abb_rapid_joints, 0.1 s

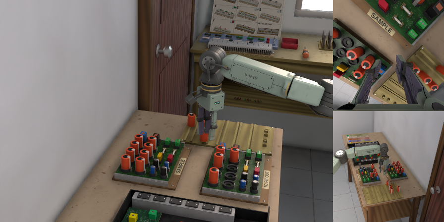R joints -14 105 87 64 78 99 -52, 818 -208 90, 0 0 -100, 0 -100 0, 38. Torso joints 568. Base. Camera 1544 939 809, -40 -81 -43, -90 44 3
MoveAbsJ [-13.8,105.0,87.2,64.3,77.8,99.1,-51.7], vmax, fine, tool0;
g_MoveTo 37.9;
Set_torso [567.6];
Set_base [0.0,0.0,0.0];

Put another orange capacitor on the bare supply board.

MoveAbsJ [-9.3,105.3,88.4,66.2,76.5,97.3,-75.4], vmax, fine, tool0;
